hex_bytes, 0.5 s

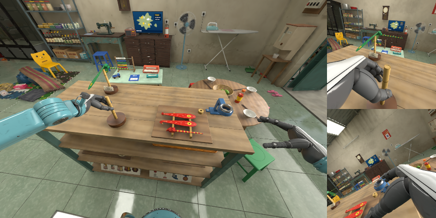R 370 335 229, -88 21 42, 41 -9 91, 96, tips 15 -12 123, 21 106 124, 4 106 125. L -269 366 403, 59 71 39, 55 0 -83, 31, tips 15 -23 124, 24 -69 126, 6 -69 125. Base. Head 9 44. Camera 487, 0 70 72, 100 0 0

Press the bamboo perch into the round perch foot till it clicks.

80080080080080080000080080080080080080080080080084B8017B5800800800AC380080080080080080080D7FB7FC800800800800800
